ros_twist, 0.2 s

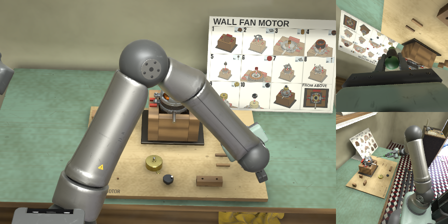R 414 -410 154, 87 0 -49, -27 83 -48, 32. Base. Camera -701 -164 1191, 76 -3 -65, -1 -100 4

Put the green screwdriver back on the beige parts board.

twist: {linear: {x: -0.105, y: -0.080, z: -0.134}, angular: {x: 0.81, y: -0.67, z: -0.38}}
gripper: {position: 0.022}
cmd_vel: {linear: {x: 0.000, y: 0.000}, angular: {z: 0.00}}
